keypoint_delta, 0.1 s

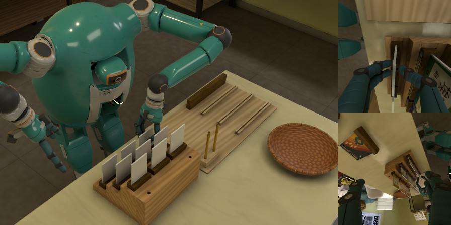R -271 931 930, 46 88 14, -31 1 95, 126, tips 0 -75 146, 12 74 147, -12 74 147. L -27 1163 1244, -15 98 -13, 76 4 -65, 14, tips 0 16 146, 12 -15 146, -12 -15 146. Base. Camera 2025, 3 64 77, 100 -5 0

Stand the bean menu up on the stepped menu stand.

R500500500t500500500i500500500m500500500 L500486500497500503503500497t500500500i500499500m500499500
